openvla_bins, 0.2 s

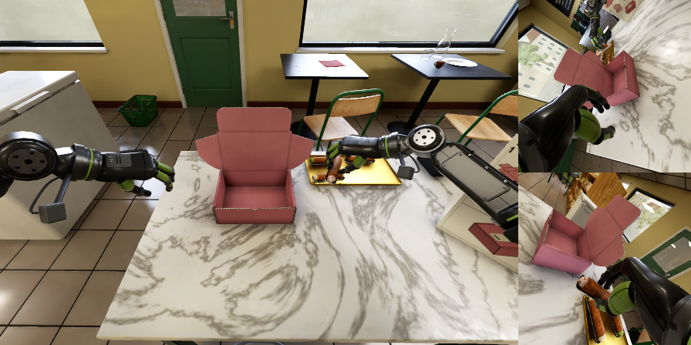R 230 -17 621, -25 51 82, -84 -54 7, 23, tips 15 24 124, 24 62 125, 6 62 125, -10 42 56, -22 41 51. L -246 39 499, 5 48 88, -91 38 -15, 34, tips 15 -22 125, 24 -71 126, 6 -71 125, -10 -40 66, -22 -39 60. Base. Camera 548, 0 -72 -69

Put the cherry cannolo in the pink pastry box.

96 139 113 129 103 103 20 128 128 128 128 128 128 128 128 128 127 129 128 128 128 128 128 128 128 128 128 128 90 128 128 128 128 128 128 128 128 128 128 128 128 128 128 128 128 128 128
